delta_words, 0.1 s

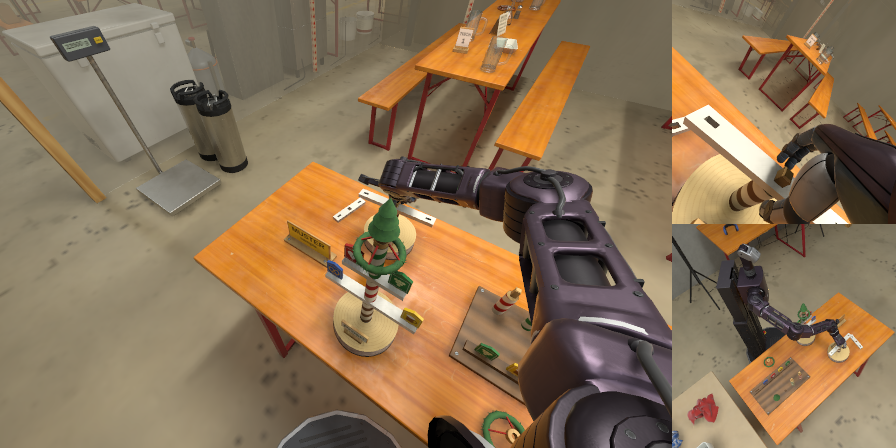R 165 552 533, -1 100 1, 54 0 84, 42, tips 12 12 104, 20 67 105, 5 67 105, -9 34 51, -19 34 46. Base. Head -13 50. Camera 703, 0 76 65, 100 0 0

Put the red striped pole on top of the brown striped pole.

R right 0t500500500i500500500m500499500r500500503l501499502 B500500500
